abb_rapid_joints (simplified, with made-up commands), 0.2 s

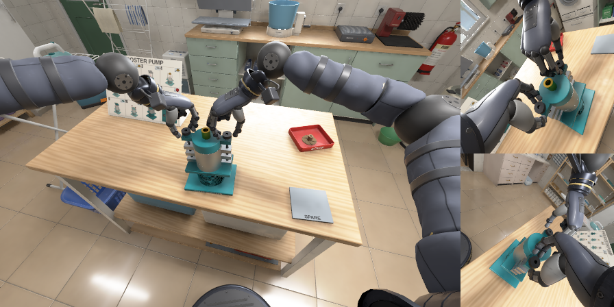R joints 90 35 -81 94 107 -66 -28, 524 -43 240, 0 0 -100, 10 99 0, 33, tips 15 23 124, 24 71 125, 6 71 125, -10 40 63, -21 39 59. L joints 112 39 -110 101 100 -46 10, 554 79 239, -1 0 -100, -63 78 1, 33, tips 15 -22 124, 24 -71 126, 6 -70 125, -10 -40 64, -21 -39 59. Torso joints 758. Base. Head -6 48. Camera 129 -9 589, 67 -7 -74, -11 -99 0
T_ROB_R: MoveAbsJ [90.4,35.1,-80.8,93.7,107.2,-66.0,-27.6], v10, fine, tool0;
T_ROB_R: g_MoveTo 32.7;
T_ROB_R: Set_thumb [14.6,22.9,124.1];
T_ROB_R: Set_index [23.7,70.7,125.4];
T_ROB_R: Set_middle [6.1,70.6,125.2];
T_ROB_R: Set_ring [-10.1,40.4,63.5];
T_ROB_R: Set_little [-21.2,38.8,58.8];
T_ROB_L: MoveAbsJ [112.0,39.3,-109.6,101.1,100.0,-45.5,9.7], v10, fine, tool0;
T_ROB_L: g_MoveTo 33.0;
T_ROB_L: Set_thumb [14.7,-22.5,124.3];
T_ROB_L: Set_index [23.6,-70.5,125.7];
T_ROB_L: Set_middle [6.4,-70.4,125.3];
T_ROB_L: Set_ring [-9.7,-40.5,64.0];
T_ROB_L: Set_little [-21.4,-39.2,59.5];
Set_torso [758.4];
Set_base [0.0,0.0,0.0];
Set_head [-6.3,47.6];

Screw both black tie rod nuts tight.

T_ROB_R: MoveAbsJ [88.1,30.0,-76.7,84.0,115.0,-77.6,-49.9], v200, fine, tool0;
T_ROB_R: g_MoveTo 24.2;
T_ROB_R: Set_thumb [14.6,27.0,124.5];
T_ROB_R: Set_index [23.6,65.4,125.3];
T_ROB_R: Set_middle [6.1,65.9,125.1];
T_ROB_R: Set_ring [-10.1,40.4,66.5];
T_ROB_R: Set_little [-21.1,39.0,58.8];
T_ROB_L: MoveAbsJ [117.4,36.9,-114.7,106.6,84.3,-47.4,42.9], v150, fine, tool0;
T_ROB_L: g_MoveTo 22.7;
T_ROB_L: Set_thumb [14.7,-26.9,124.3];
T_ROB_L: Set_index [23.6,-64.2,125.7];
T_ROB_L: Set_middle [6.4,-66.0,125.3];
T_ROB_L: Set_ring [-9.8,-40.5,65.2];
T_ROB_L: Set_little [-21.2,-39.3,59.7];
Set_torso [755.7];
